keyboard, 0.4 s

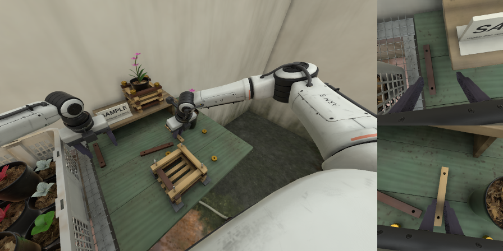R -61 486 451, -22 94 27, 77 -1 64, 20. L -373 448 333, -13 98 16, 77 0 64, 89. Base. Camera 1303, 0 68 73, 100 0 0

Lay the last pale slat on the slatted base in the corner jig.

R> r8 x20
